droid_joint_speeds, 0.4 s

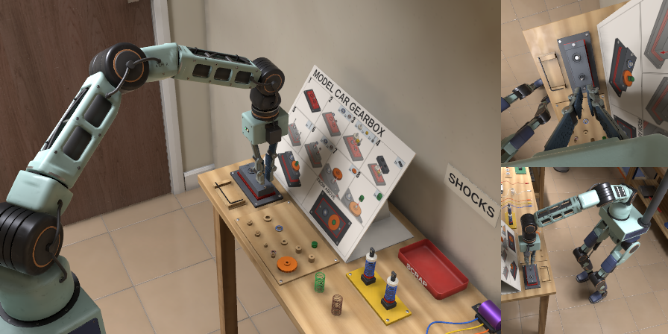R joints -27 60 -40 67 37 66 90, 655 76 71, 0 0 -100, 98 -21 0, 12. Torso joints 362. Base. Camera -190 -873 1104, 50 60 -62, 76 -65 -1

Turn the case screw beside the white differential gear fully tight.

[-0.03, 0.07, 0.22, -0.36, -0.20, 0.13, -0.66, 0.91, 0.000, 0.000, 0.000, 0.000]
